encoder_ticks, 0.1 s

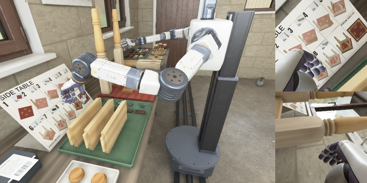R joints 69 66 -79 88 3 21 32, 686 -287 999, 85 21 -47, 8 85 52, 60, tips 15 9 124, 21 84 126, 4 84 126, -13 85 121, -27 87 109. L joints 53 61 -36 73 75 -66 -11, 633 493 932, 2 -2 -100, -98 20 -2, 35, tips 15 -22 125, 21 -72 125, 4 -72 125, -12 -73 122, -28 -75 109. Torso joints 647. Base. Camera 215 994 1284, 22 -85 -47, -97 -23 -3
2837,2794,1150,3051,2076,2288,2410,60,15,9,124,21,84,126,4,84,126,-13,85,121,-27,87,109,2646,2747,1644,2882,2904,1295,1922,35,15,-22,125,21,-72,125,4,-72,125,-12,-73,122,-28,-75,109,647,0,0,2048

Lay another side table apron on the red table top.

2838,2794,1150,3051,2076,2288,2411,60,15,9,124,21,85,126,4,84,126,-13,85,121,-27,87,109,2594,2802,1647,2960,2880,1314,2021,36,15,-21,125,21,-72,125,4,-72,125,-12,-73,122,-28,-75,109,647,0,0,2048
